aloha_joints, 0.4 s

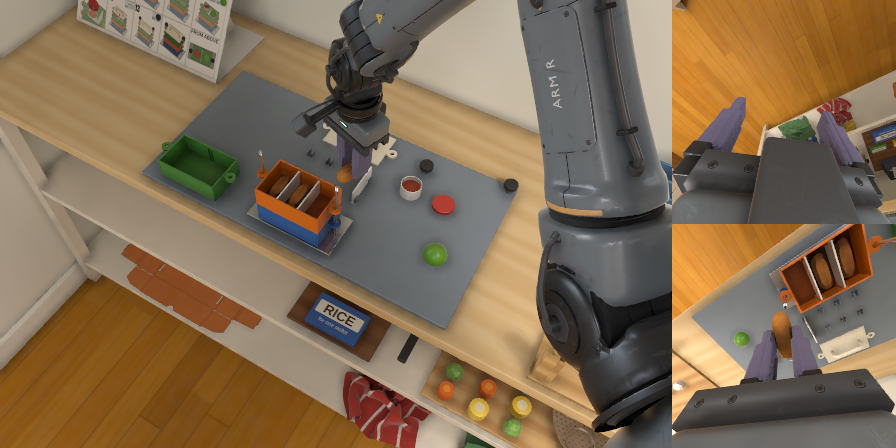R joints 0 140 -76 112 -10 28 -106, 117 -678 1053, 0 0 -100, 37 -93 0, 22. L joints 20 -6 -56 93 37 -113 21, 385 -76 891, 0 0 -100, 0 -100 0, 94. Torso joints 476. Base. Camera 360 -93 1794, -20 -53 -82, -95 32 2
[0.349, -0.098, -0.981, 1.619, 0.639, -1.969, 0.365, 1.00, -0.009, 2.451, -1.327, 1.959, -0.171, 0.496, -1.846, 0.24, 0.476, 0.000, 0.000, 0.000]

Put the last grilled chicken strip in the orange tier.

[0.347, -0.098, -0.981, 1.621, 0.640, -1.970, 0.364, 1.00, -0.147, 2.371, -1.188, 1.837, -0.146, 0.522, -2.078, 0.19, 0.476, 0.000, 0.000, 0.000]
